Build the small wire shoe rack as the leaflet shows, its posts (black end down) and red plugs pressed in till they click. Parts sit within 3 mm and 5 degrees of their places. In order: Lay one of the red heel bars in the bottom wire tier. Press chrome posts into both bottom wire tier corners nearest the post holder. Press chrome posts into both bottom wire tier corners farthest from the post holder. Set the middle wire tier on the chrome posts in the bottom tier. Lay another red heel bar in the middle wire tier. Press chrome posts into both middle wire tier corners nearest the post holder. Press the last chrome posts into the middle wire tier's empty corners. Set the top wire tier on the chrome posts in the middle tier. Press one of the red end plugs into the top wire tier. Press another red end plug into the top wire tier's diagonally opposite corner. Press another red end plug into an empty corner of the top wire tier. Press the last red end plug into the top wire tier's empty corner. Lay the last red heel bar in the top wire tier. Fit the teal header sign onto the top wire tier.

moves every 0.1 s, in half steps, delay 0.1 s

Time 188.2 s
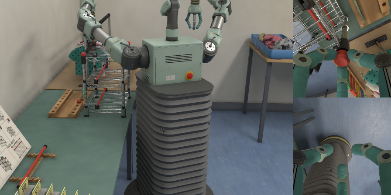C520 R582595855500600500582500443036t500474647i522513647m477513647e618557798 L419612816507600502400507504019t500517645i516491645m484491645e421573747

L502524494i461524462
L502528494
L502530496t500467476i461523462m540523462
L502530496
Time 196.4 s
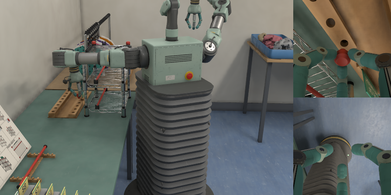C520 R582595855500600500582500443036t500474647i522513647m477513647e618557798 L398685774510599503401510507021t500519646i516491645m484491645e394612704

L503350499499532502500
L503348499499532502500
L503348499500532500500
L503348499500532500500
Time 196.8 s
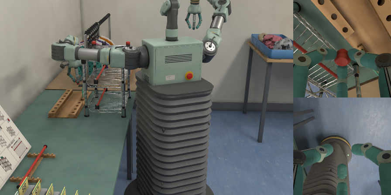C520 R582595855500600500582500443036t500474647i522513647m477513647e618557798 L398658774509600501404509526021t500519646i516491645m484491645e394600703

L503348497500534500500
L503348497500534500500
L503348497499534502500
L503348499499532502500
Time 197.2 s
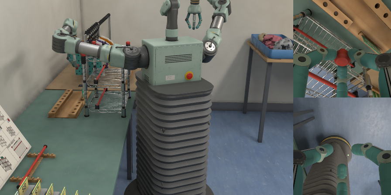C520 R582595855500600500582500443036t500474647i522513647m477513647e618557798 L398637774510600500410509542021t500519646i516491645m484491645e395591704

L505348498499532502500
L512350498500534500500
L536362497500538500500
L567380495500540500500
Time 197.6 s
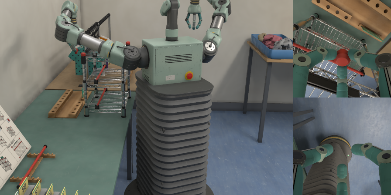C520 R582595855500600500582500443036t500474647i522513647m477513647e618557798 L399610774509600498421508560021t500519646i516491645m484491645e401573708

L602414494499540502500
L629450492499538502500
L644478492499536502500
L648492492500534500500
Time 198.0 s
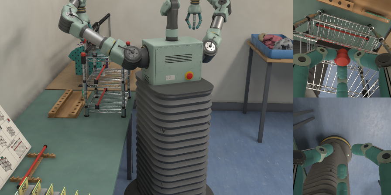C520 R582595855500600500582500443036t500474647i522513647m477513647e618557798 L418599773507600496436507576021t500519646i516491645m484491645e405565710

L646498493500532500500
L639498493501530498500
L618500492500526500500
L589498494501520498500
